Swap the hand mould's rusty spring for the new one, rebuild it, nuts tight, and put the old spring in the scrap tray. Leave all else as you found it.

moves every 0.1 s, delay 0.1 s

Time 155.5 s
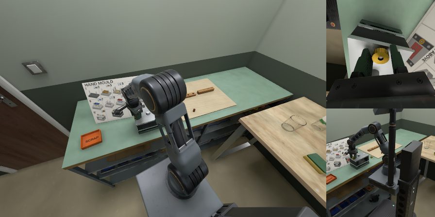C548 R453641362500600500423500563039e496545306 E472548

R500500500500442500481
R500500500500442501500
R500500500500446501500
R500500500500467500500
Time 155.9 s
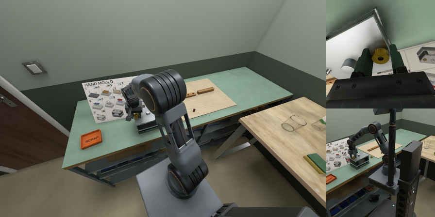C548 R453641362500600500402500480034e496545306 E472548

hold
hold
R500500500500500500500
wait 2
R500500500500524500500
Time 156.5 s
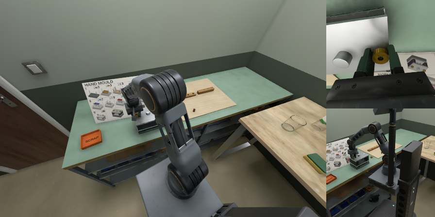C548 R453641362500600500408500462031e496545306 E472548

R500500500500549499500
R500500500500558499500
R500500500500557499500
R500500500500557499500
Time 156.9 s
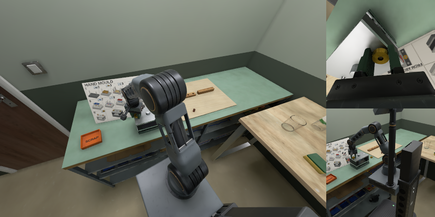C548 R453641362499600500405499531031e496545306 E472548

R500500500500558499500
R500500500499558499500
R500500500499557499500
R500500500499558499500
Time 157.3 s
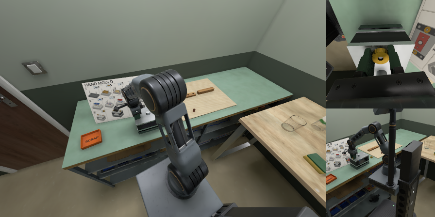C548 R453641362500600500463499593031e496545306 E472548

R500500500499558499500
R500500500499558499500
R500500500499558500500
R500500500500558500500
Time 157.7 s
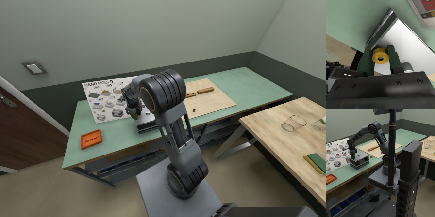C548 R453641362500600500539500592031e496545306 E472548

R500500500500558500500
R500500500500558500500
R500500500500558500500
R500500500500558500500
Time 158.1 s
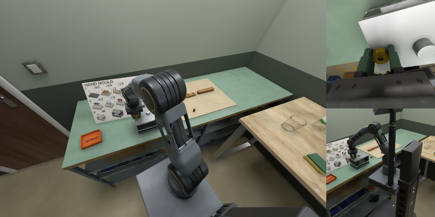C548 R453642362500600500596500528031e496545306 E472548

R500500500500558500500
R500499500500557499500
R500499500500557499500
R500499500500558499500
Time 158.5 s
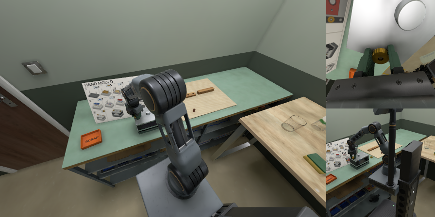C548 R453642362500600500576500435031e496545306 E472548

R500499500499558499500
R500499500499558500500
R500499500500558500500
R500499500500558500500
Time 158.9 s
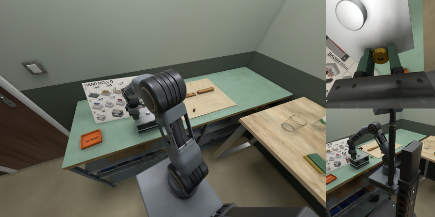C548 R453642362500600500497500400031e496545306 E472548

R500499500500550500510
R500499500499509500508
R500499500499465500500
R500499500500446500500
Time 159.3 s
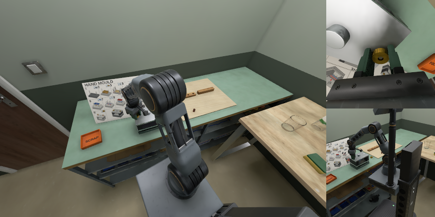C548 R453642362500600500462500408032e496545306 E472548

R500500500500442500500
R500501500500442501500
R500500500499442501500
R501500500500442500500
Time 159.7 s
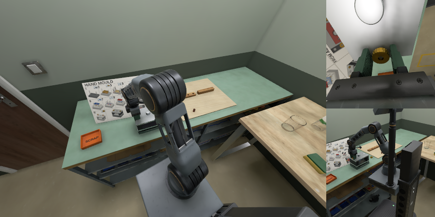C548 R453642362500600500547500412039e496545306 E472548

R501500500500442500500
R500500500500443500500
R500500500500442501500
R500500500500442500500
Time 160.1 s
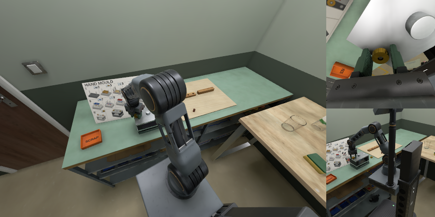C548 R453641362500600500595500470039e496545306 E472548

R500500500500442500500
R500500500499443500500
R500500500500443500500
R500500500500442501500
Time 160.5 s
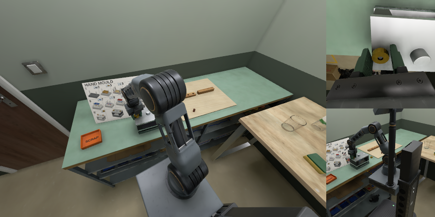C548 R453641362500600500577500563039e496545306 E472548

R500500500500442501500
R500500501500443500500
R500500500500443500500
R500500500500442500500
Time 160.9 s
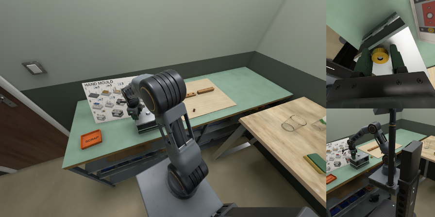C548 R453642362500600500500500600039e496545306 E472548

R500500500500442500500
R500500500500442501500
R500500500500442501500
R501499500500442500500
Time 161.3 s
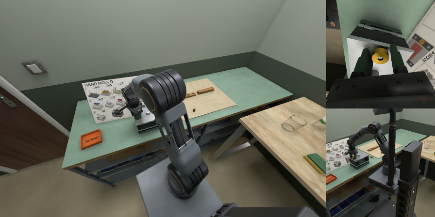C548 R453642362500600500422500563039e496545306 E472548

R500500500500442500481
R500500500500443501500
R500500500500447501500
R500500500500467500500
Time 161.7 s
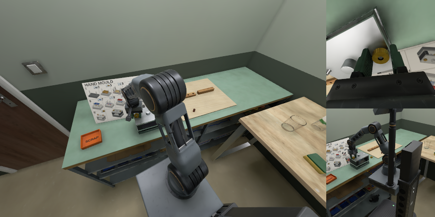C548 R453642362500600500402500481039e496545306 E472548

R500500500500489500500
hold
hold
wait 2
R500500500500525500500
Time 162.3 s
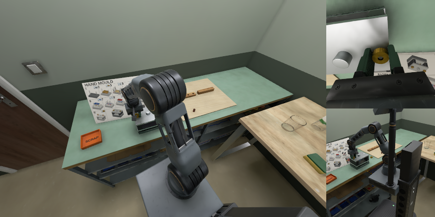C548 R453642362500600500408500462031e496545306 E472548

R500500500500549500500
R500500500500557500500
R500500500500558499500
R500500500500558499500
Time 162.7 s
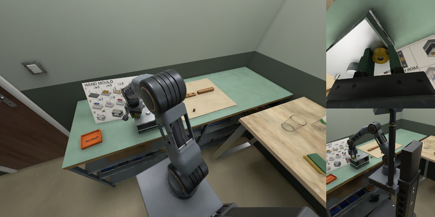C548 R453642362500600500402500520031e496545306 E472548

R500500500500558499500
R500500500500558499500
R500500500499558499500
R500500500499557499500
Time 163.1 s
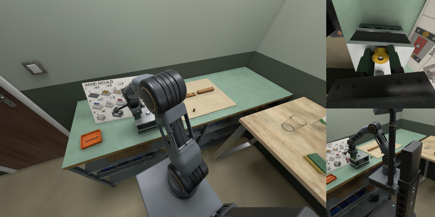C548 R453642362500600500454500589031e496545306 E472548

R500500500499558499500
R500500500499558500500
R500499500499558500500
R500499500499558500500
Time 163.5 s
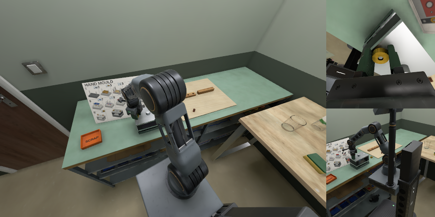C548 R453642362500600500540500592031e496545306 E472548

R500499500500558500500
R500499500500557500500
R500499500500557500500
R500499500500558499500
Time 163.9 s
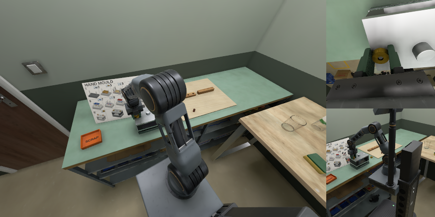C548 R453642362500600500596500527031e496545306 E472548

R500499500500559499500
R500499500500558499500
R500499500499557499500
R500499500499558499500
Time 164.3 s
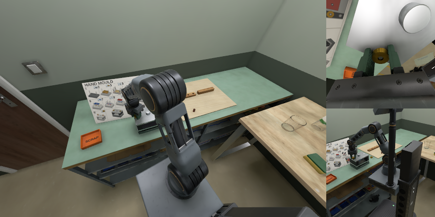C548 R453642362500600500582500442031e496545306 E472548

R500499500500555499500
R501500500500534500500
R500500500500511500500
hold
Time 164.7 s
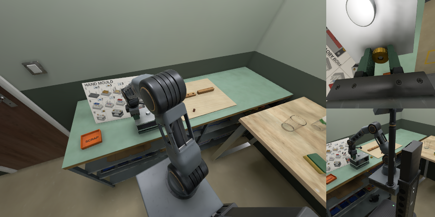C548 R453642362500600500523500403029e496545306 E472548

hold
R500500500500524500500
R500500500500544499500
R500500500500532499500
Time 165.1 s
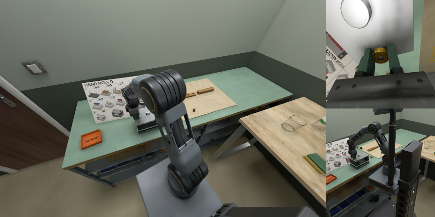C548 R453642362500600500518500402029e496545306 E472548

R500500500500513500500
hold
hold
R501500500499526500500
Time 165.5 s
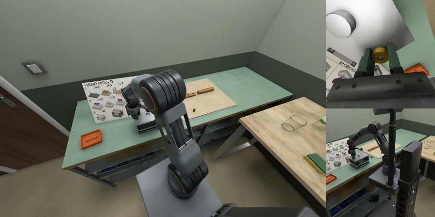C548 R453642362500600500482500402030e495545306 E472548

R501500500499545500500
R500500500500533500500
hold
R500500500500503500500
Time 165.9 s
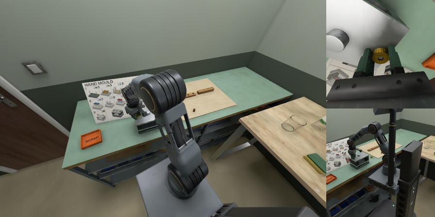C548 R453642362500600500444500417032e496545306 E472548

hold
R500500500500500500515
hold
hold
hold
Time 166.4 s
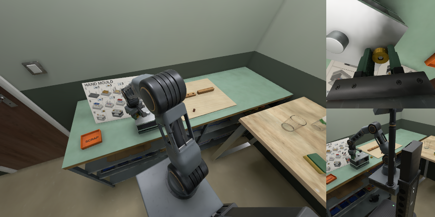C548 R453642362500600500442500419031e496545306 E472548

hold
hold
R500499500
R500494500
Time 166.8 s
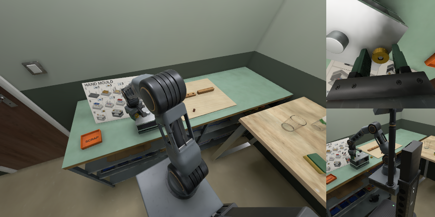C548 R453642362500600500442500419046e496545306 E472548

R500487500
R501478501
R503472502500497500500
R513476505500488500500
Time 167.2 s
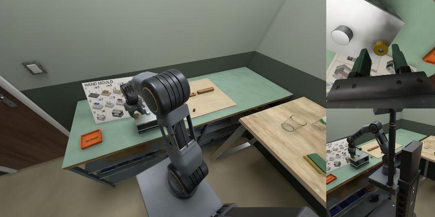C548 R453634362500600500443500418046e497544304 E472548

R524484510500477500500
R535493515500466500500
R543500518500459500500
R548504520500454500500
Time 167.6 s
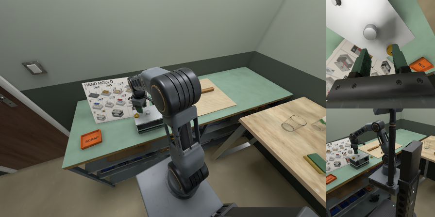C548 R465628367500600500480500402046e503541301 E472548

R550507521500451500500
R550510521500451500500
R550513520500451500500
R549517520500452500500
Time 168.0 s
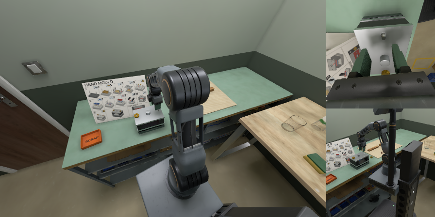C548 R487632376499600500551500414046e509541305 E472548

R547520520501453500500
R543524518501457500500
R538529516501463499500
R531533513501470499500
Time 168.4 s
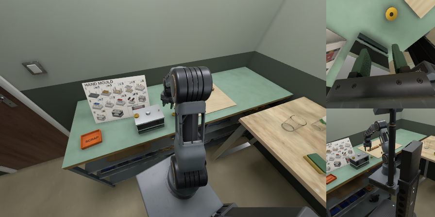C548 R508642384499600500594501465046e514545313 E472548

R524535510500476499500
R517537507500483500500
R510536505500490500500
R505527502501495499500
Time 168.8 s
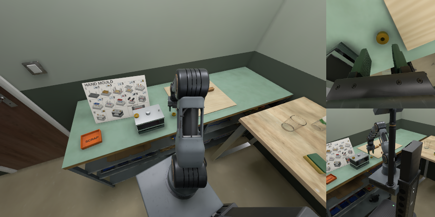C548 R517655388500600499600500495046e518551323 E472548

R501517500501498500500
R500508500500499500500
hold
hold
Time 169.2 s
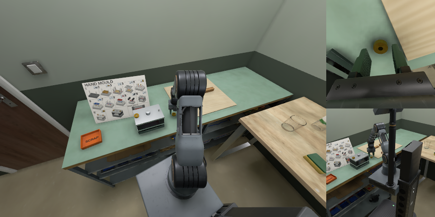C548 R518664389500600500600500500046e519555328 E472548

hold
R500507500
R500514500
R500516500
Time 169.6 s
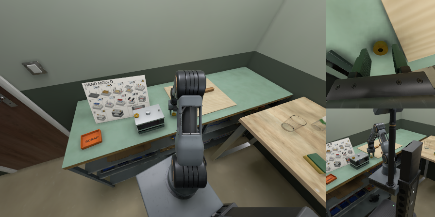C548 R518666389500600500600500500046e518556328 E472548

R500514499
R500508499
hold
hold
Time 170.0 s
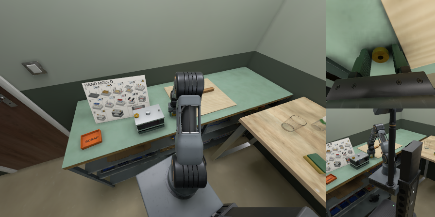C548 R518671388500600500600500500046e519559331 E472548

R500500500500500500474
hold
R500501500
hold
hold
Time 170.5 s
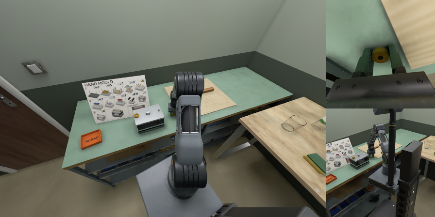C548 R518671388500600500600500500031e519559331 E472548

hold
hold
hold
R499493500
R499484500500498500500
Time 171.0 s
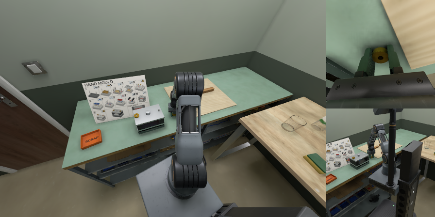C548 R518671388500600499600500500029e519559331 E472548

R498472499500493500500
R496463498500486500500
R491458496500475500500
R488458495500463500500
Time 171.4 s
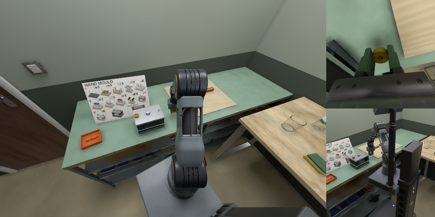C548 R517657388500600500599500517029e518553325 E472548

R485463493500454501500
R483469492500448501500
R483476492500446500500
R483480492500445500500
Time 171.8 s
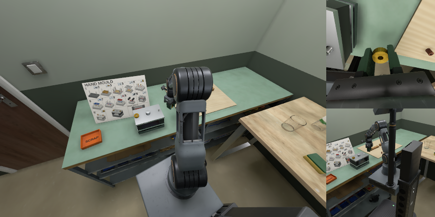C548 R510642385500600500562500578029e516546315 E472548

R483484492500445500500
R482486492500444500500
R483487492500445500500
R483488492500445501500
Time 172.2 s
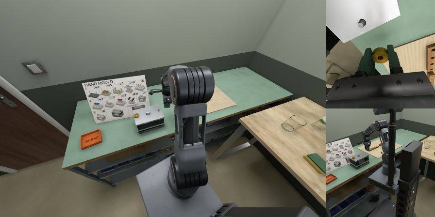C548 R502635381500600500482500598029e514543309 E472548

R483489492500445501500
R483491492500445500500
R483493492500445500500
R483494492500447500500
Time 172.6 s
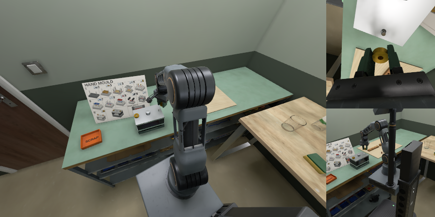C548 R494630377500600500414500551029e512541305 E472548

R487499493500459500500
R492504496500473501500
R496504499500487501500
R499502500500496500500
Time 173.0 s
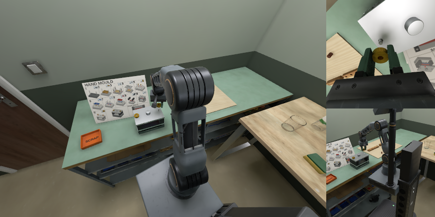C548 R489631375500600500400500499029e511541303 E472548

hold
hold
R500504500
R500508499
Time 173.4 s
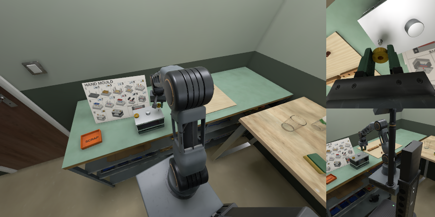C548 R489631375500600500400500498029e510541303 E472548

R500513499
R501516500
R501514500
R500510500
